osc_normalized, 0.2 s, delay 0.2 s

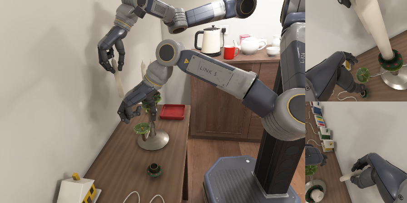R 630 122 1104, 0 0 -100, 89 46 0, 11, tips 15 32 125, 24 58 125, 6 58 126, -10 41 61, -21 40 55. L 551 240 964, 0 0 -100, -100 4 0, 70, tips 15 -4 125, 24 -89 125, 6 -89 125, -10 -41 66, -21 -39 60. Base. Camera 465 731 1288, 7 -88 -48, -99 -2 -11

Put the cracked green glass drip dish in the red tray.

[0.000, 0.000, 0.000, 0.000, 0.000, 0.000, 1.00, 0.000, 0.000, 0.000, 0.000, 0.000, 0.000, 0.000, 0.000, 0.000, 0.000, 0.000, 0.000, 0.000, 0.000, 0.000, -0.004, -0.004, -0.049, 0.004, 0.009, 0.000, -0.45, 0.000, 0.000, 0.000, 0.000, 0.000, 0.000, 0.000, 0.000, 0.000, 0.000, 0.000, 0.000, 0.000, 0.000, 0.000, 0.000, 0.000, 0.000]
